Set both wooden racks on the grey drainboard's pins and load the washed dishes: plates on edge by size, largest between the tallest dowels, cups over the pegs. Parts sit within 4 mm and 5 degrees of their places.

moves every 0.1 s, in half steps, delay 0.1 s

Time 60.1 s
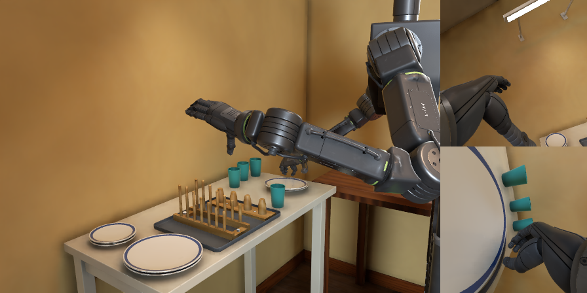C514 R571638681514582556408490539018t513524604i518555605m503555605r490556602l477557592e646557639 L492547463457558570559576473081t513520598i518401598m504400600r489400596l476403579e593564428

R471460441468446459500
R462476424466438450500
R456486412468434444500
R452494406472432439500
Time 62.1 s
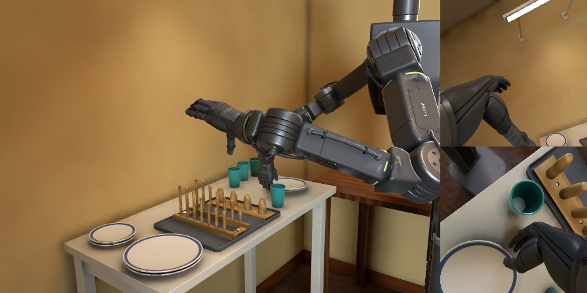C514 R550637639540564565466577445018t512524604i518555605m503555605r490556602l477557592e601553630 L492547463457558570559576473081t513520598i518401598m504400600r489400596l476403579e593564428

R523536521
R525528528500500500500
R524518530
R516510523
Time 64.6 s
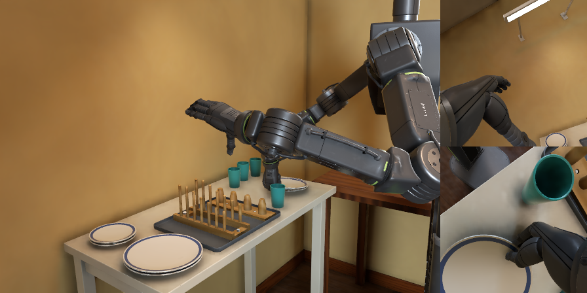C514 R555642645540564566467577446000t513533604i518544606m507544604r490544602l478548591e604553631 L492547463457558570559576473081t513520598i518401598m504400600r489400596l476403579e593564428

R513406521487502510500
R517384530479502513500
R525370542471502516500
R531366549464500521500
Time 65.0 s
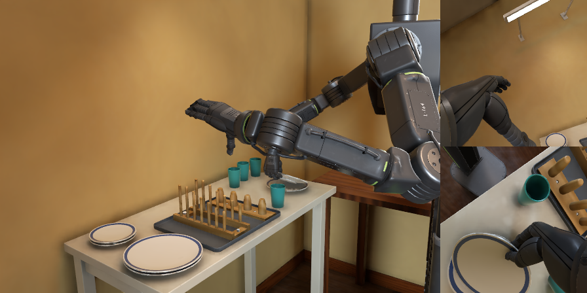C514 R557626648536572559462569439000t514533604i518543606m507543604r490541601l478548591e614545642 L492547463457558570559576473081t513520598i518401598m504400600r489400596l476403579e593564428

R534364552458500525500
R531366549455502528500m497489494r500498499
R517372531455508528500
R497384507458516525500
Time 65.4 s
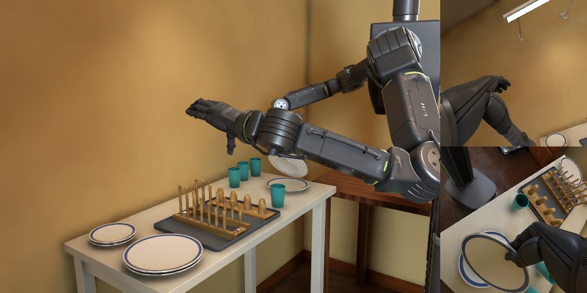C514 R561606655524588540453547425000t514533604i518543606m506543603r490540601l478548591e629534651 L492547463457558570559576473081t513520598i518401598m504400600r489400596l476403579e593564428

R464404467462532522500e519472511
R436424432463546519500e492488503
R412440402466560518500e473500497
R401452384466566518500e468510492
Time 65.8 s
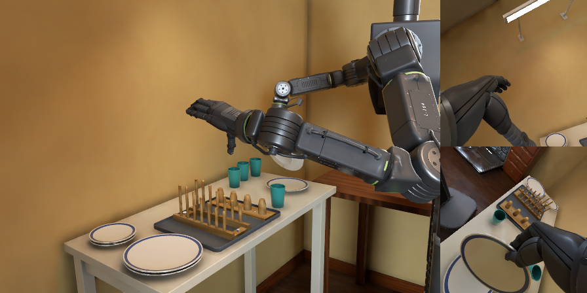C514 R553593647519597516433525430000t514533604i518543606m506542603r490540601l478548591e631531652 L492547463457558570559576473081t513520598i518401598m504400600r489400596l476403579e593564428

R394456374469570521500
R395458372470572524500
R396458370473572527500
R397458369476572529500
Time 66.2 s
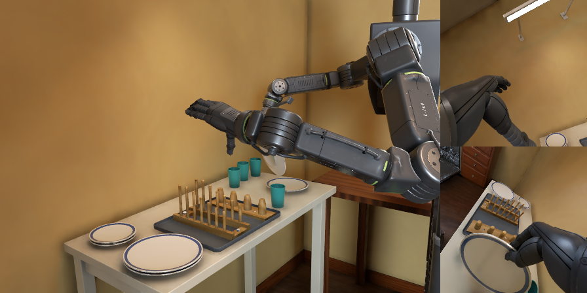C514 R536587626510599494409506459000t514533604i518543606m506542603r490540601l478548591e625534650 L492547463457558570559576473081t513520598i518401598m504400600r489400596l476403579e593564428

R395456368479572532500
R396458366481572533500
R396458364484572537500
R396458364487572538500
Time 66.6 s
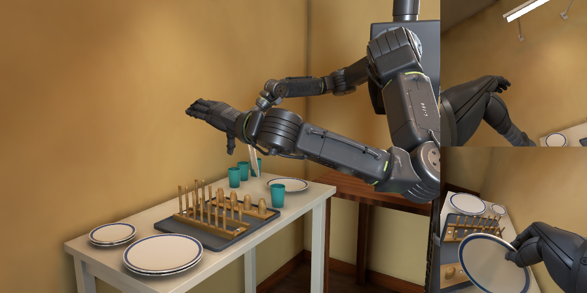C514 R518581605489598484401489497000t514533604i518543606m506542603r490540601l477548591e615541644 L492547463457558570559576473081t513520598i518401598m504400600r489400596l476403579e593564428

R396456364493572541500
R397456367495572540500
R407460375498568539500e389562356
R418466389501560533500e399542359
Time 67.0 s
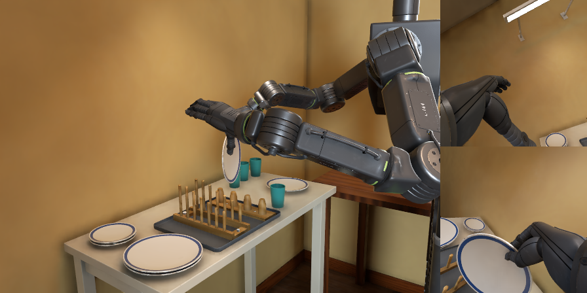C514 R500575584465593490411470535000t514533604i518543606m506542603r490540601l478548591e597554626 L492547463457558570559576473081t513520598i518401598m504400600r489400596l476403579e593564428

R440480414501546527500e425524383
R461494441503532519500
R481512470501518512500
R493524486
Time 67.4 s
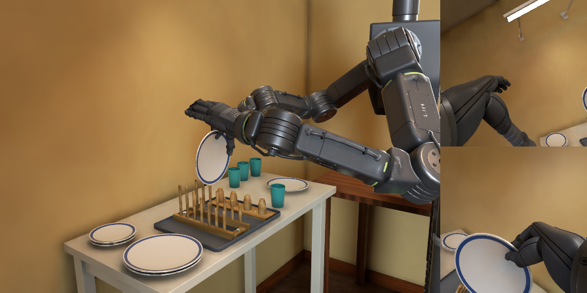C514 R491573573453588500425460552000t514533604i518543606m506542603r490540601l478548591e588557610 L492547463457558570559576473081t513520598i518401598m504400600r489400596l476403579e593564428

R500522496
hold
hold
R504498502
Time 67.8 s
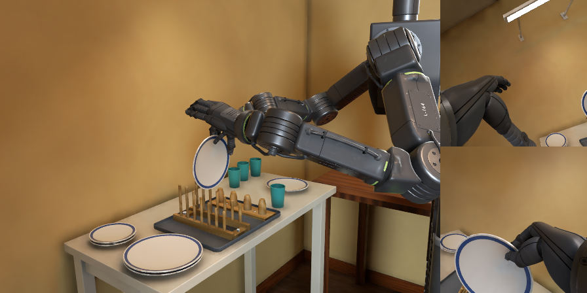C514 R491576572452588500426459553000t514533604i518543606m506542603r490540601l478548591e588559608 L492547463457558570559576473081t513520598i518401598m504400600r489400596l476403579e593564428

hold
hold
hold
hold
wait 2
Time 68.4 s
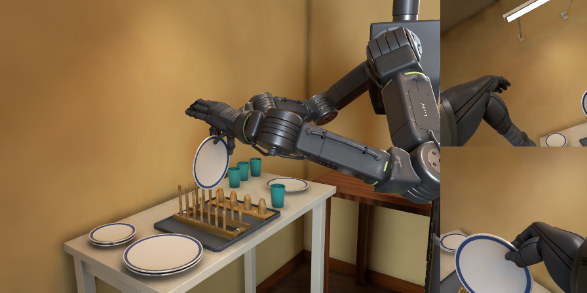C514 R491576572452588500426459553000t514533604i518543606m506542603r490540601l478548591e588559608 L492547463457558570559576473081t513520598i518401598m504400600r489400596l476403579e593564428

R507502499
R508508497
R508514497500502500500
R506516496
R504518495
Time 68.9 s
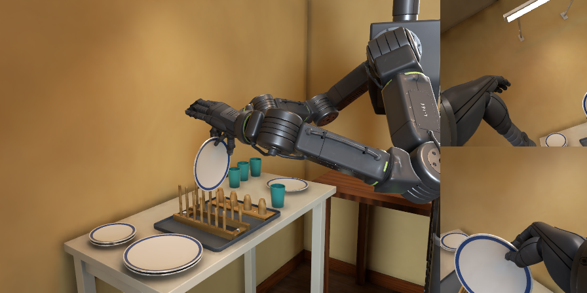C514 R491578572452588501426459554000t514533604i518543606m506542603r490540601l478548591e588560608 L492547463457558570559576473081t513520598i518401598m504400600r489400596l476403579e593564428

R504522495
R506530496
R505538498
R504548500498500499500e506510492
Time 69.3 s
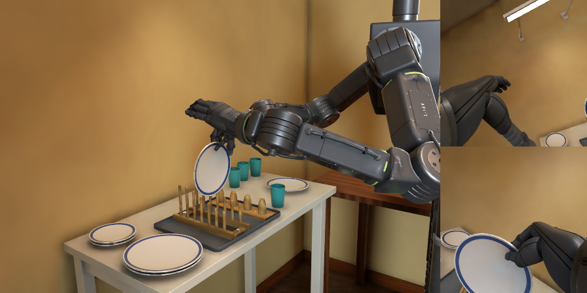C514 R492583571453588501426459554000t514533604i518543606m506542603r490540601l478548591e589561606 L492547463457558570559576473081t513520598i518401598m504400600r489400596l476403579e593564428

R504554502496500498500e504510491
R504562502494500495500e505510489
R504566502494500495500e506512487
R504566500495500496500
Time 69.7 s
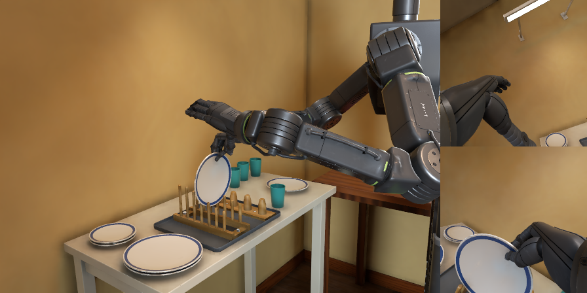C514 R492593571454589499425462555000t514533604i518543606m506542603r490540601l478548591e591563605 L492547463457558570559576473081t513520598i518401598m504400600r489400596l476403579e593564428

R507564499497500497500
R507554499
R504544500
R500528504
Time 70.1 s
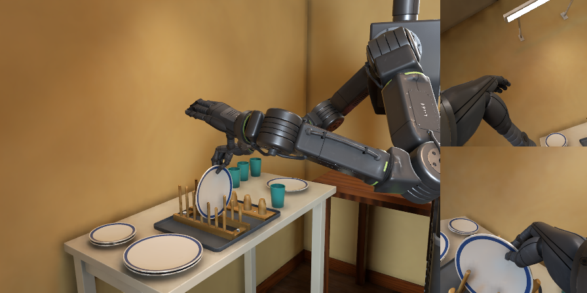C514 R492603571456590498425464555000t514533604i518543606m506542603r490540601l478548591e592565602 L492547463457558570559576473081t513520598i518401598m504400600r489400596l476403579e593564428

R497518507
hold
hold
hold
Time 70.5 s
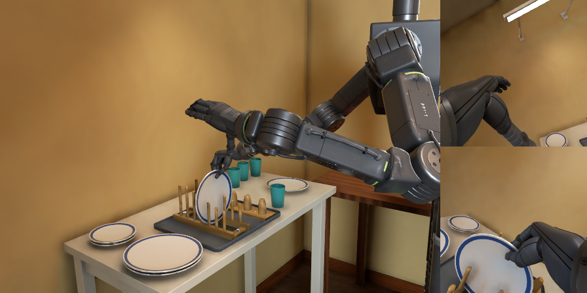C514 R491606571456590498424464555000t514533604i518543606m506542603r490540601l478548591e592566602 L492547463457558570559576473081t513520598i518401598m504400600r489400596l476403579e593564428

hold
Rt504539474i497477487r501499500
R504500502t502531483i498482491m498491495
Rt500512496i499494498m499497499r500499500
Rt500499500i499501500m500501500r500500499
Ri500502500r499501499l500502500
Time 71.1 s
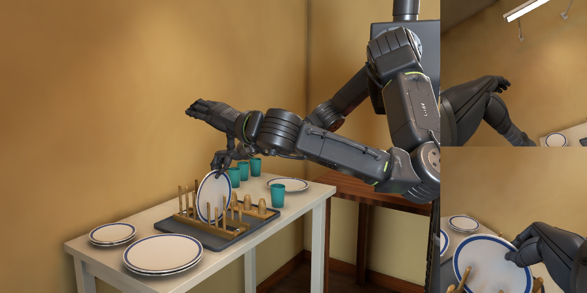C514 R491606571456590498424464555000t514532605i518544606m506543604r490541601l478548591e592566602 L492547463457558570559576473081t513520598i518401598m504400600r489400596l476403579e593564428

Rt500499500i500502500m500502500r500503500l500503500
Rt500499500i500502500m500502500r500503500l500504500
R502498501t499495499i500507499m500506500r500508501l500506500
Rt499493500i500511500m500510501r500509501l500508501
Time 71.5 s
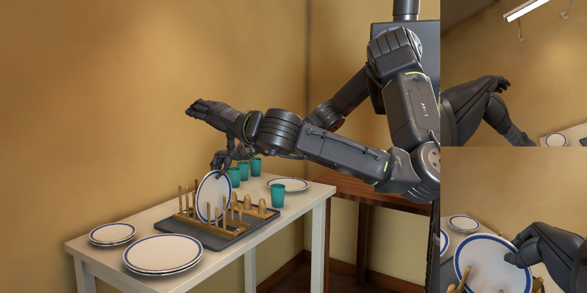C514 R491606572456590498424464555003t514530605i518547606m506545604r490543601l477552591e592566602 L492547463457558570559576473081t513520598i518401598m504400600r489400596l476403579e593564428

Ri500508499m499509501r500510501l500506501
Rt499497500i500504500m499504501l500502501
Rm498501501l500499500
R504492502m498500500
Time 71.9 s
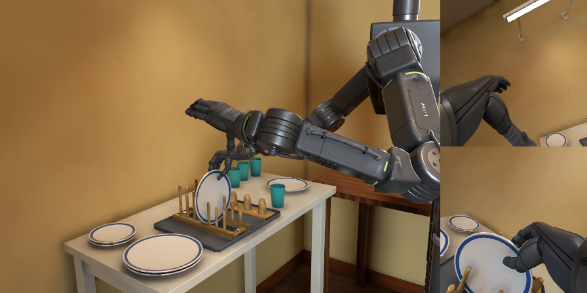C514 R491606572456590498424464555018t513524604i518555605m505554605r490554602l477558592e592566601 L492547463457558570559576473081t513520598i518401598m504400600r489400596l476403579e593564428

R504482502
R504464502
R503448503r500501500
R508440508499496497500e494482528
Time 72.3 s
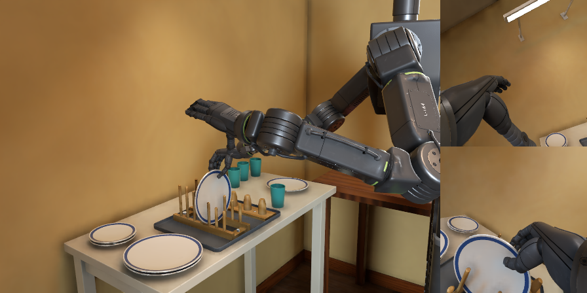C514 R491603572456590497424464555018t513524604i518555605m503554605r490554602l477557592e592565603 L492547463457558570559576473081t513520598i518401598m504400600r489400596l476403579e593564428

R516444518498490495500e502480545
R534466541498478486500e521476575
R553490567495464478500e542472602
R574516594494448469500e561458628
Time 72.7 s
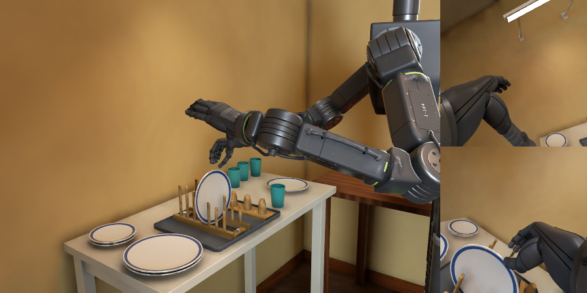C514 R494595575460592494420468550018t513524604i518555605m503554605r490555602l477557592e594562613 L492547463457558570559576473081t513520598i518401598m504400600r489400596l476403579e593564428

R589532610495438463500e571440637
R598542620499432458500e569422631
R600544624502430457500
R601546626504428456500
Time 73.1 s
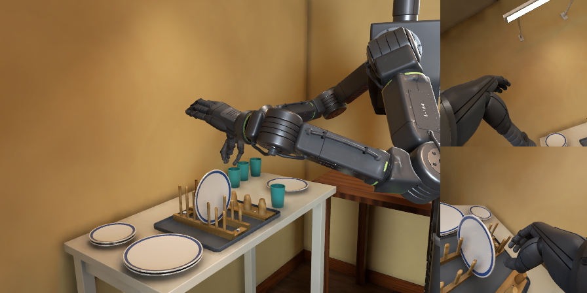C514 R508601591484597483403487520018t513524604i518555605m503554605r490555602l477557592e605551634 L492547463457558570559576473081t513520598i518401598m504400600r489400596l476403579e593564428

R601546626508428458500
R600546624512428459500
R600548624518428460500
R602548620522428461500
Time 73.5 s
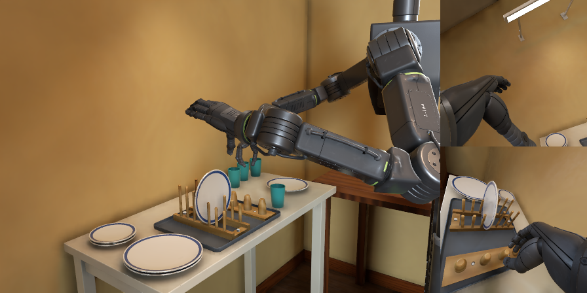C514 R525609611513598488402511481018t513524604i518555605m503554605r490555602l477557592e611541643 L492547463457558570559576473081t513520598i518401598m504400600r489400596l476403579e593564428

R603550618525428463500
R601556613528428467500
R597568607531428470500
R585586590534430473500
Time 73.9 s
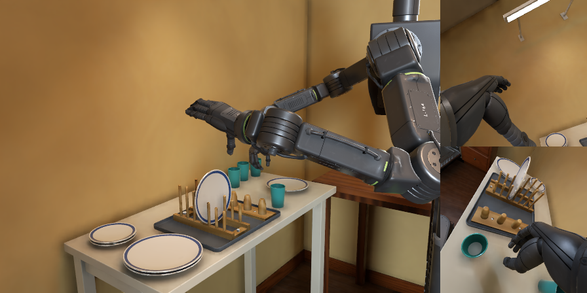C514 R541617630532594511421533449018t513524604i518555605m503554605r490555602l477557592e613540645 L492547463457558570559576473081t513520598i518401598m504400600r489400596l476403579e593564428

R570604573537432477500
R553612552534438482500e467536466
R540610538533446486500
R525578522521464492500
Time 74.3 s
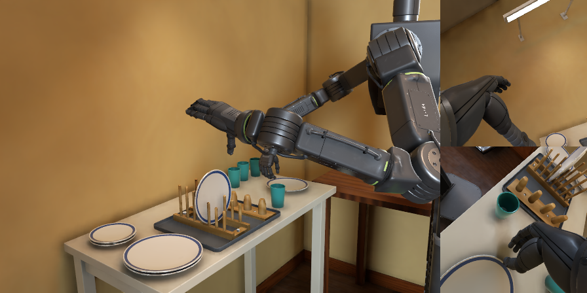C514 R552633643534585540448552433018t513524604i518555605m503554605r490555602l477557592e609545640 L492547463457558570559576473081t513520598i518401598m504400600r489400596l476403579e593564428

R513544510513480495500
hold
hold
hold
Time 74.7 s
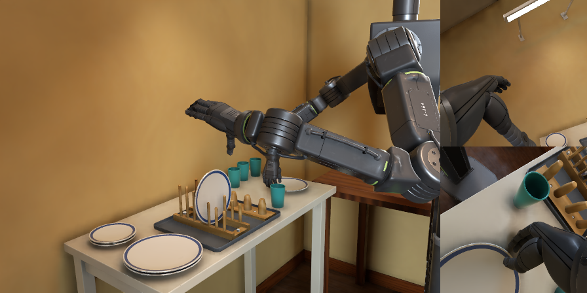C514 R554640645531581550458559431018t513524604i518555605m503554605r490555602l477557592e607547638 L492547463457558570559576473081t513520598i518401598m504400600r489400596l476403579e593564428

hold
hold
hold
R501500498
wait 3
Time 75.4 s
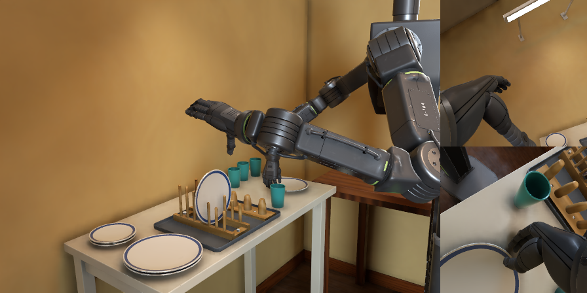C514 R554641645531581550458559431018t513524604i518555605m503554605r490555602l477557592e607547637 L492547463457558570559576473081t513520598i518401598m504400600r489400596l476403579e593564428

R504516502499500502500
R507532503
R511542509
R514538513
R512524516502500501500
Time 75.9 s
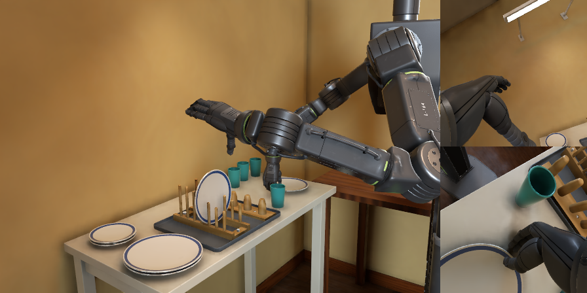C514 R555645646531581550458559431018t513524604i518555605m503554605r490555602l477557592e606551635 L492547463457558570559576473081t513520598i518401598m504400600r489400596l476403579e593564428

R514514517505500498500
R512502516511500494500
R511500514520500489500m500502501
R509494510530500483500
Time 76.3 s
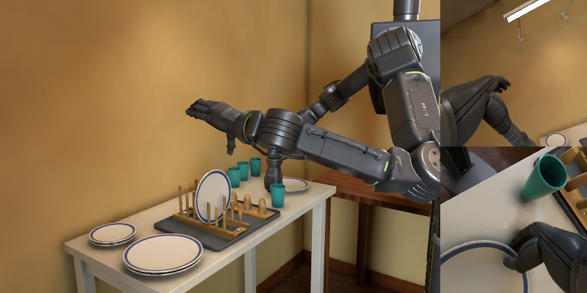C514 R556647648532579552458561433017t513524604i518554605m503553604r490555602l477557592e606551634 L492547463457558570559576473081t513520598i518401598m504400600r489400596l476403579e593564428

R506492505537500477500m500503502
R505490504543500473500m500503502
R504488502543500473500
R504490502532500482500m500502501
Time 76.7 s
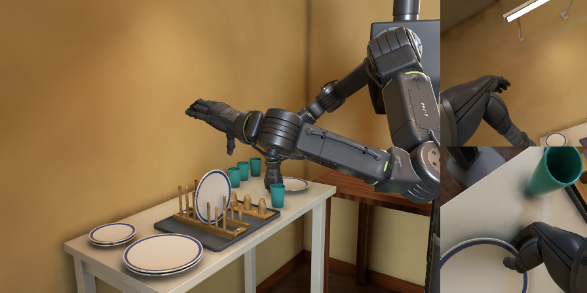C514 R557646649540564566467577446018t513524604i518555605m503555606r490556602l477557592e600551630 L492547463457558570559576473081t513520598i518401598m504400600r489400596l476403579e593564428

hold
Ri500499500m500500499
Rm500499499r500499501
R502498501
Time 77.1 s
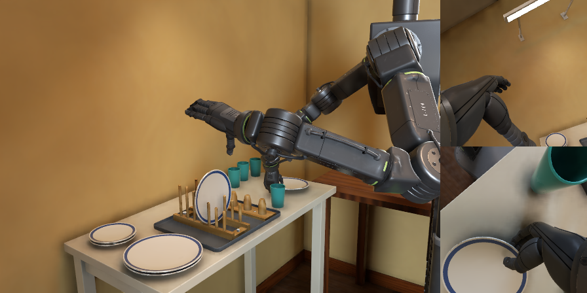C514 R557644649544553572472585455019t513524604i518556606m503556606r490556602l477557592e598552628 L492547463457558570559576473081t513520598i518401598m504400600r489400596l476403579e593564428

Rr499498500
Rt500504500m500494499r500494500l500496500
Rr500493499
Rt500504500m500494500r500499499l500495500
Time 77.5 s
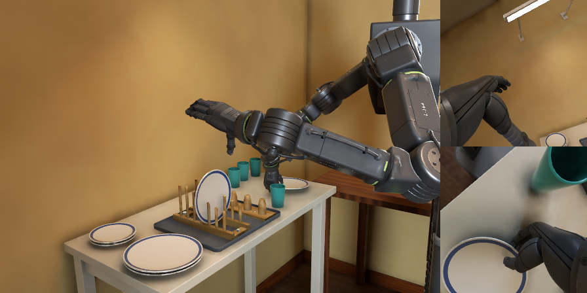C514 R557644649544553572472585455014t513526604i518555606m503552605r489552603l477554592e598552628 L492547463457558570559576473081t513520598i518401598m504400600r489400596l476403579e593564428

Rt500504500m500501500l500495500
Rt500504500m500503500r500503500l500495500
Rt500504500l500495500
Rt500504500l500495500
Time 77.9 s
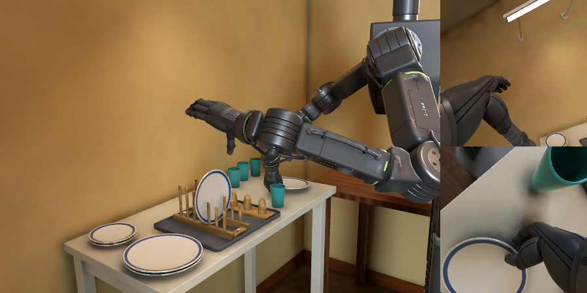C514 R557644649544553572472585455011t513531604i518555606m503554606r489554602l477548592e598552628 L492547463457558570559576473081t513520598i518401598m504400600r489400596l476403579e593564428

Rt500504500l500496500
Rt500504500l500497500
Rt500504500
Rt501508497i500494499m500497499r500498499l500505500
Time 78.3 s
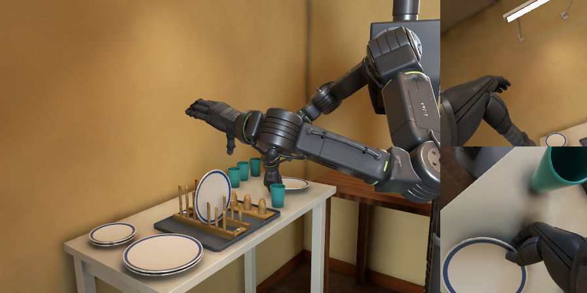C514 R557644649544553572472585455007t513535604i518555606m503554606r489554602l477544592e598552628 L492547463457558570559576473081t513520598i518401598m504400600r489400596l476403579e593564428

Rt502520489i499486495m500493497r500496499
Rt505531478i499480491m500489495r501495498
Rt505531477i499479490m501489495r501495498
R502496501t505529479m501489495r501495498
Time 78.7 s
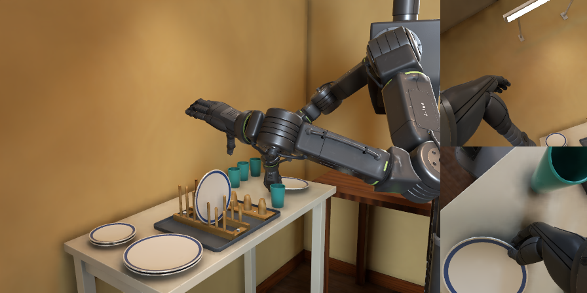C514 R557644650544553572472585455000t514542601i517552605m503552604r490552601l477549592e598552628 L492547463457558570559576473081t513520598i518401598m504400600r489400596l476403579e593564428

R502488501497500501500i499478490r500496499
R504472506490500507500
R508448512480500511500e539456561
R514420522472500518500e560436586
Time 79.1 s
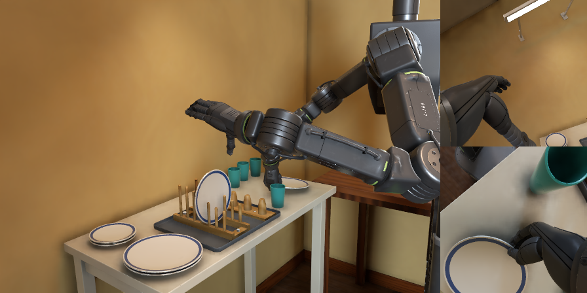C514 R557641650542557570470582451000t514542601i519552605m504551604r490552601l477549592e600549632 L492547463457558570559576473081t513520598i518401598m504400600r489400596l476403579e593564428

R521394531465500519500
R526378540462500522500
R532370547458500525500
R533366550456502526500
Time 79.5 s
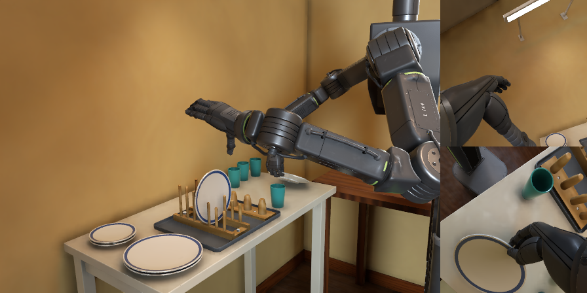C514 R560624655534575557461566436000t515541602i519552605m504551604r490551601l477549592e615537646 L492547463457558570559576473081t513520598i518401598m504400600r489400596l476403579e593564428

R534366552455502528500
R527362543456504526500
R517360531460508526500
R501352512468518523500
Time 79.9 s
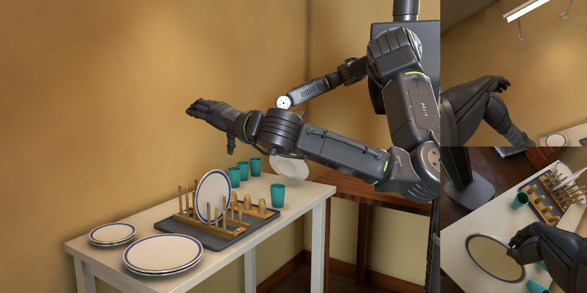C514 R564604661522591536452542423000t515540602i519551605m504551604r490550601l477549592e631527653 L492547463457558570559576473081t513520598i518401598m504400600r489400596l476403579e593564428

R487344494474528519500e544446513
R475338478480538515500
R468334468483542514500
R460342458485546513500
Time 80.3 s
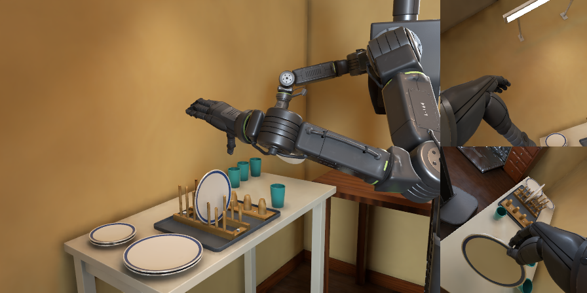C514 R561579659517596521435527429000t515540602i519551605m504550604r490550601l477549592e638519655 L492547464457558570559576473081t513520598i518401598m504400600r489400596l476403579e593564428

R448360449485548513500
R432390432486548516500t503530478m500491497r500498500
R414428413488550517500
R399458398490550517500e444496497
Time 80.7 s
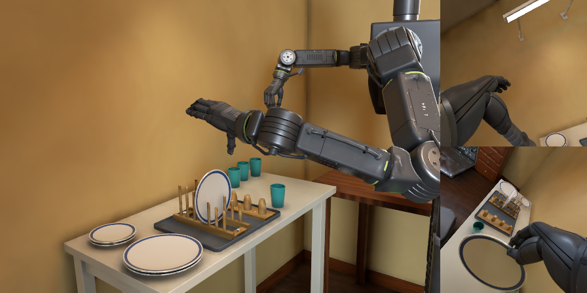C514 R551560649513599509416516447000t515540602i519551605m503550604r490550601l477549592e637515655 L492547463457558570559576473081t513520598i518401598m504400600r489400596l476403579e593564428

R388480387490550517500r501496499e424500493
R382490382491550520500e414504488
R379496378493550521500e403510481
R378498376495550522500e394512472
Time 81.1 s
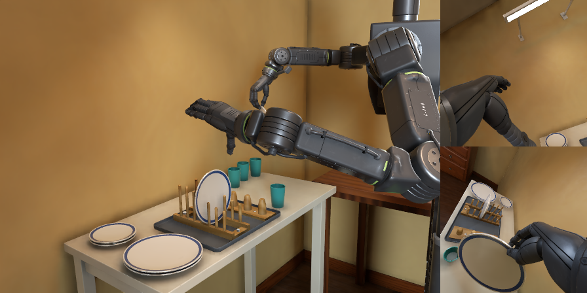C514 R531558631506600502404506472000t515540602i519551605m503550604r490549601l477549592e624516654 L492547463457558569559576473081t513520598i518401598m504400600r489400596l476403579e593564428

R381498375497550523500e381510462
R379498374497548523500
R379498374498550523500
R378496376501550522500
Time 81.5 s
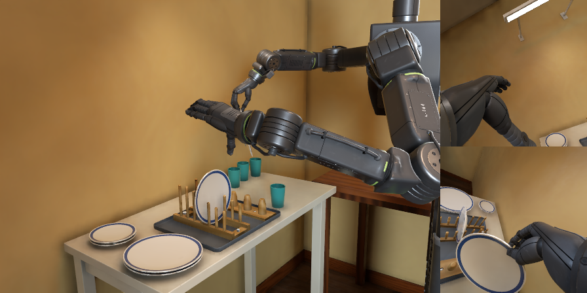C514 R511558611495600500400495499000t515541602i519551605m503550604r490549601l477549592e604518647 L492547463457558569559576473081t513520598i518401598m504400600r489400596l476403579e593564428

R380496376503550523500
R382498377504550521500
R384500378505550522500t502529479i497478489m501492496r500497499e371512362
R395510387506548520500
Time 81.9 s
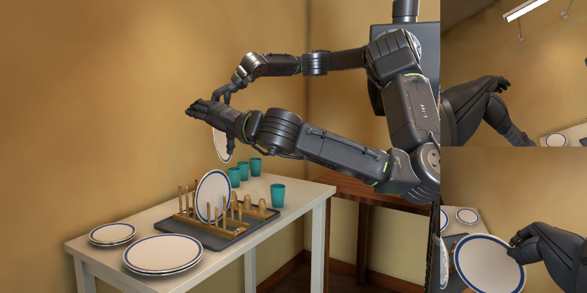C514 R491558592485599504405484526000t515541602i519551605m504550605r490549601l477549592e582521629 L492547463457558569559576473081t513520598i518401598m504400600r489400596l476403579e593564428

R412524404507542518500
R437540430506534516500
R462550457506524511500
R483550479505516509500
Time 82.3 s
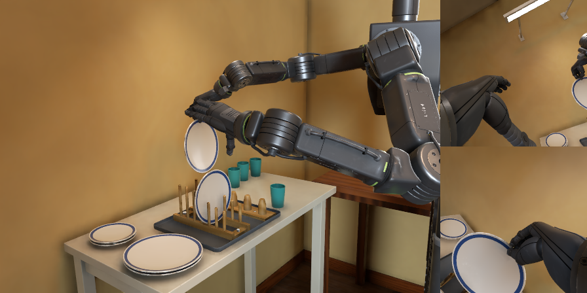C514 R478563579478597511414475545000t515541602i518551605m504550604r490548601l477549592e570524610 L492547463457558570559576473081t513520598i518401598m504400600r489400596l476403579e593564428

R496548494
R500536500
R504522502
R504508500500500500500
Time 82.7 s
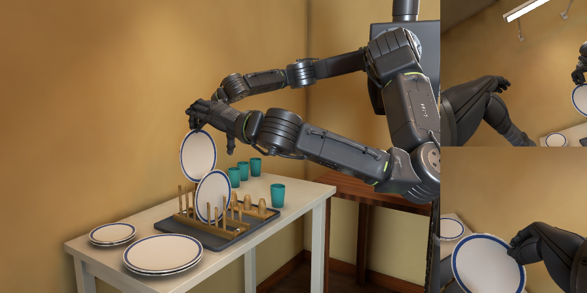C514 R477570578476596513416473547000t515541602i518551605m504550604r490548601l477549592e569528606 L492547463457558570559576473081t513520598i518401598m504400600r489400596l476403579e593564428

hold
Rt501528480r500497499
R504496502
R504498502
R506502501
